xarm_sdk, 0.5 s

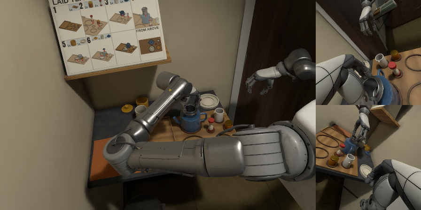R 565 -142 1007, 9 15 -99, 52 84 17, 40, tips 14 23 134, 25 79 135, 6 79 135, -11 79 131. L 568 206 1017, 0 0 -100, -39 92 0, 52, tips 13 -16 134, 26 -82 136, 7 -87 135, -11 -47 60. Base. Camera -147 487 1744, 73 -13 -67, -27 -96 -11
right.set_servo_cartesian([565.4, -142.1, 1007.1, 170.1, -0.2, 148.2])
right.set_gripper_position(325)
right.move_thumb(14.0, 22.9, 134.0)
right.move_index(24.6, 78.8, 135.3)
right.move_middle(6.4, 78.6, 135.1)
right.move_ring(-11.2, 79.1, 131.4)
left.set_servo_cartesian([568.0, 205.6, 1017.5, 180.0, -0.3, -157.0])
left.set_gripper_position(426)
left.move_thumb(12.9, -16.0, 133.8)
left.move_index(26.1, -81.5, 135.6)
left.move_middle(7.1, -86.7, 135.1)
left.move_ring(-10.9, -47.0, 60.3)
base.move(0.0, 0.0, 0.0)

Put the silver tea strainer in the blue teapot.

right.set_servo_cartesian([565.3, -141.9, 1007.2, 170.0, -0.2, 148.2])
right.set_gripper_position(328)
right.move_thumb(14.2, 22.4, 134.0)
right.move_index(24.5, 78.9, 135.4)
right.move_middle(6.4, 78.1, 135.0)
right.move_ring(-11.3, 79.7, 131.4)
left.set_servo_cartesian([567.4, 204.8, 993.7, 180.0, -0.2, -157.0])
left.set_gripper_position(305)
left.move_thumb(13.8, -33.1, 131.0)
left.move_index(24.7, -70.0, 133.6)
left.move_middle(6.8, -78.5, 133.3)
left.move_ring(-10.8, -46.3, 60.6)
base.move(0.0, 0.1, 0.0)
